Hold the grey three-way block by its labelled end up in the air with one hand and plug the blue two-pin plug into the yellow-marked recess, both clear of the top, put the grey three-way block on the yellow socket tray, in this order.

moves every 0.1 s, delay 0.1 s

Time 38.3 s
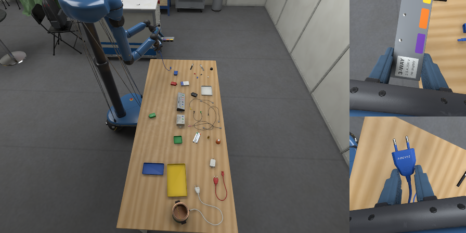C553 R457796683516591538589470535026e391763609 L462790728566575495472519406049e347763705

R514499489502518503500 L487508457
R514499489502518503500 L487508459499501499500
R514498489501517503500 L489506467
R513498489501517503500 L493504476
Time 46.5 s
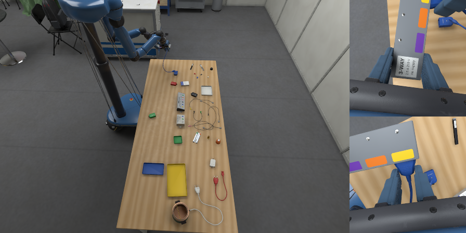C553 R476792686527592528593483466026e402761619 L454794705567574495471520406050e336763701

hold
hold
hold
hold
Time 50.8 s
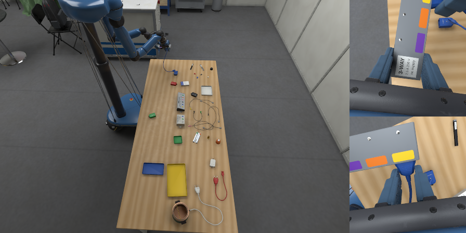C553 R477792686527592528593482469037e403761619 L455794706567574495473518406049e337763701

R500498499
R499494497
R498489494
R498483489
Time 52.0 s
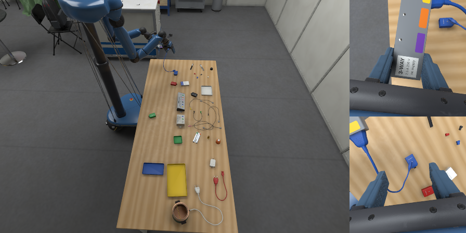C553 R488782659532592521585482450079e405761614 L455794706566575495473518405049e337763701

R514500478500507499500
R507500488
hold
hold
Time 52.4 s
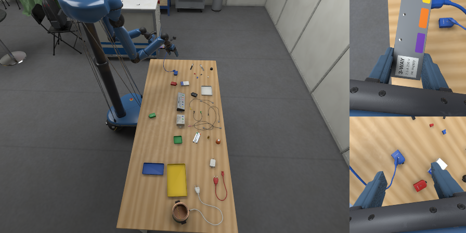C553 R493782650534592519580482443079e406761613 L455794706566575495473518405049e337763701

hold
hold
hold
B500499495
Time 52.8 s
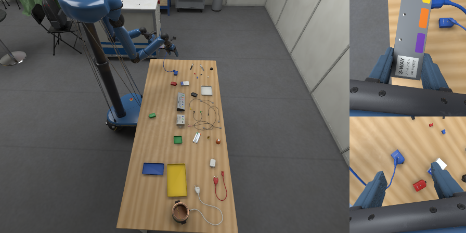C553 R493782651534592519580482443079e405761613 L455794706566575495473518405049e337763701

B499496486
B498493475
B497490466
B497487457
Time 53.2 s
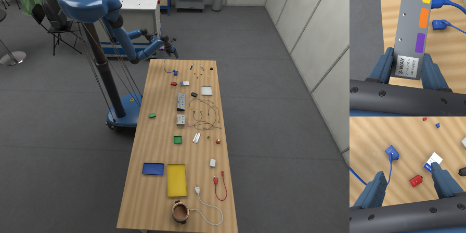C553 R494782638536592516576482437079e404761606 L459794696566574490466518408049e342763699

B496484448
B495483440
B494481435
B494480430
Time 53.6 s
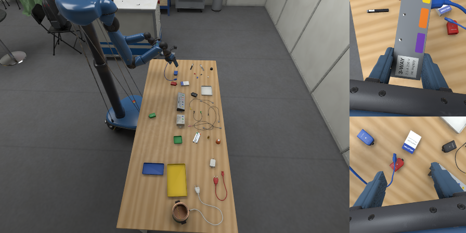C553 R493782608537592511566482427079e400761593 L467794671564575481453518414049e350763693

B493479425
B493478422
B493477421
B493477421
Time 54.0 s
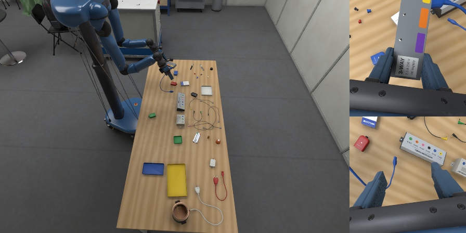C553 R482782566539592502547482414079e388761573 L471794632558575467434518427049e362763681

B493478421
L499499500499500499500 B493479424
B493480429
B494481434
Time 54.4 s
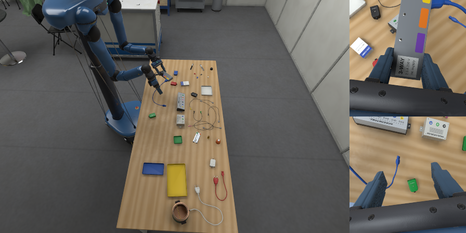C553 R460782525538592493525482405079e371761554 L466795592549574454419518444049e371763666

B495483440
B496485448
L500499501 B497487456
B498490464
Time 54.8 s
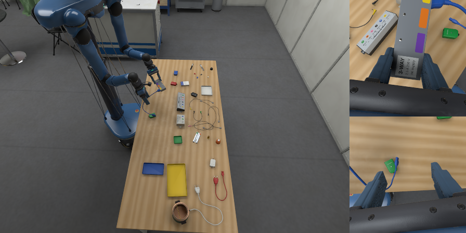C553 R439782499537592486508482402079e355761543 L456794564540574446411518459049e376763653

B498493474
B499496485
hold
hold
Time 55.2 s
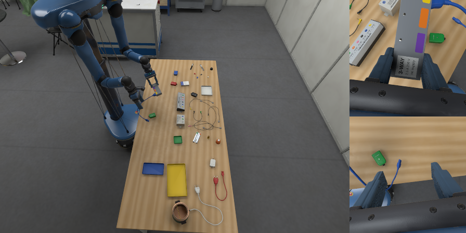C553 R429782491536592484502482402079e347761539 L451794554536574443408518465049e377763647

hold
hold
hold
hold
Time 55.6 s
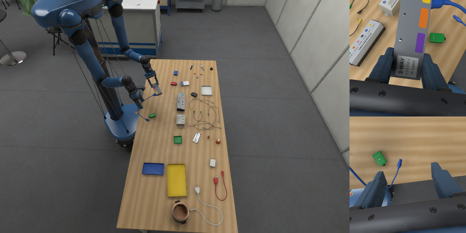C553 R430782491535592484502482402079e347761539 L451794555536574443408518465049e377763647

hold
hold
hold
hold
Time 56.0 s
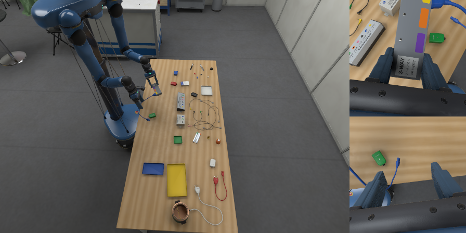C553 R430782491535592484502482402079e347761539 L451794555536574443408518465049e377763647

hold
hold
hold
hold
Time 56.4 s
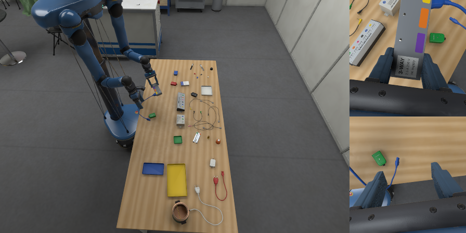C553 R430782491535592484502482402079e347761539 L451794555536574443408518465049e377763647

B502496499
B505491499
B508486499
B510481498
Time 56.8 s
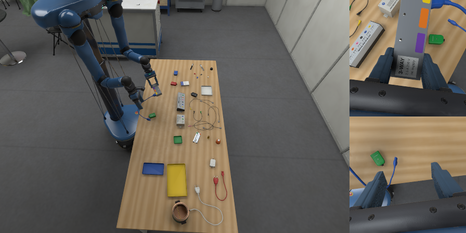C553 R430782488535592483502481402079e348761535 L451794551536574443408518465049e378763643

B513475497
B516470496
B519466496
B521462496
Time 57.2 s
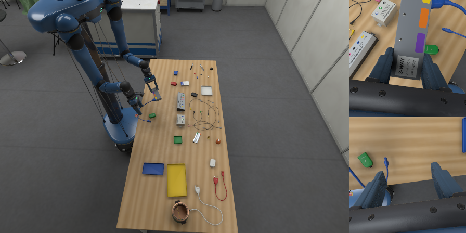C553 R429782472535592483500482402079e347761521 L451794535535574443408518467049e379763628

B523458495
B525454495
B527450495
B529446494
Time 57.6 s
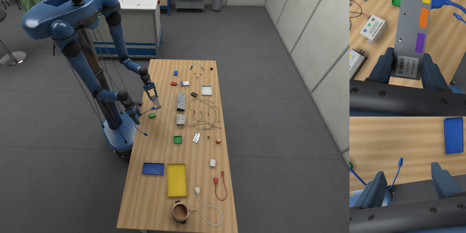C553 R428782448535592482499482402079e347761498 L451794511534574442407518468049e380763605

B530443493
B531441493
B532440493
B534438493
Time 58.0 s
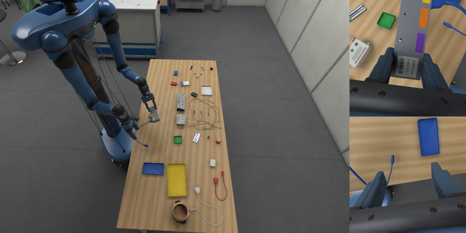C553 R426782420535592482497482402079e346761476 L450794483533574442406518470049e381763582

B534437493
B534437493
B535436493
B535436493
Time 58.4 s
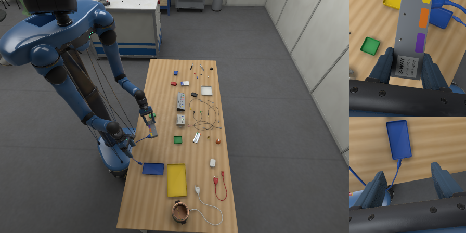C553 R423782382534592481495482402079e344761436 L448794444532574441406518472049e381763542

B534437493
B533439493
B532440493
B531442493
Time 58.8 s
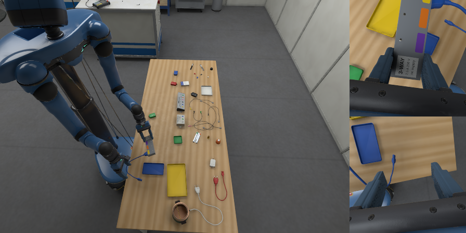C553 R419782349534592481493482402079e341761405 L446794410531574440405518474049e381763509

B530445494
B528448494
B526450494
B525454495
